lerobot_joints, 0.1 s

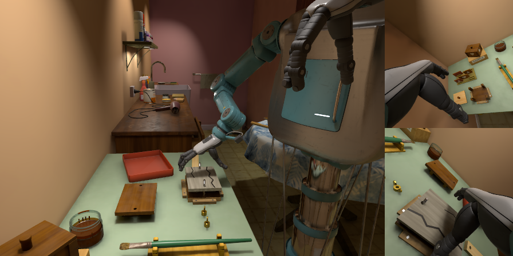R joints 21 50 -70 119 -3 -80 97, 337 -241 878, 0 0 -100, 92 -39 0, 96, tips 15 -36 107, 21 129 108, 4 130 109. L joints 68 51 -39 124 60 -106 53, 445 247 1254, 0 0 -100, -100 0 0, 96, tips 15 12 123, 21 -106 124, 4 -106 125. Torso joints 452. Base. Camera 766 469 1279, -46 -85 -28, -88 47 1
{"right_j1.pos": 21.3, "right_j2.pos": 49.9, "right_j3.pos": -69.8, "right_j4.pos": 118.9, "right_j5.pos": -3.0, "right_j6.pos": -80.5, "right_j7.pos": 96.5, "right_grip.pos": 100, "right_thumb_x.pos": 14.6, "right_thumb_y.pos": -36.2, "right_thumb_z.pos": 107.2, "right_index_x.pos": 21.2, "right_index_y.pos": 129.4, "right_index_z.pos": 107.6, "right_middle_x.pos": 4.4, "right_middle_y.pos": 129.8, "right_middle_z.pos": 108.5, "left_j1.pos": 68.0, "left_j2.pos": 50.8, "left_j3.pos": -38.8, "left_j4.pos": 124.5, "left_j5.pos": 59.8, "left_j6.pos": -105.8, "left_j7.pos": 52.7, "left_grip.pos": 100, "left_thumb_x.pos": 15.2, "left_thumb_y.pos": 12.0, "left_thumb_z.pos": 123.1, "left_index_x.pos": 21.2, "left_index_y.pos": -105.7, "left_index_z.pos": 124.2, "left_middle_x.pos": 4.1, "left_middle_y.pos": -106.2, "left_middle_z.pos": 125.3, "t1.pos": 452.1, "forward.pos": 0.0, "left.pos": 0.0, "turn_left.pos": 0.0}

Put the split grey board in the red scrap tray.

{"right_j1.pos": 21.3, "right_j2.pos": 49.8, "right_j3.pos": -69.8, "right_j4.pos": 118.7, "right_j5.pos": -3.1, "right_j6.pos": -80.3, "right_j7.pos": 96.6, "right_grip.pos": 100, "right_thumb_x.pos": 15.0, "right_thumb_y.pos": -33.5, "right_thumb_z.pos": 108.9, "right_index_x.pos": 21.2, "right_index_y.pos": 126.7, "right_index_z.pos": 109.8, "right_middle_x.pos": 4.4, "right_middle_y.pos": 127.1, "right_middle_z.pos": 110.7, "left_j1.pos": 68.0, "left_j2.pos": 50.8, "left_j3.pos": -38.8, "left_j4.pos": 124.5, "left_j5.pos": 59.8, "left_j6.pos": -105.8, "left_j7.pos": 52.7, "left_grip.pos": 100, "left_thumb_x.pos": 15.2, "left_thumb_y.pos": 12.0, "left_thumb_z.pos": 123.1, "left_index_x.pos": 21.2, "left_index_y.pos": -105.7, "left_index_z.pos": 124.2, "left_middle_x.pos": 4.1, "left_middle_y.pos": -106.2, "left_middle_z.pos": 125.3, "t1.pos": 452.1, "forward.pos": 0.0, "left.pos": -0.1, "turn_left.pos": 0.0}
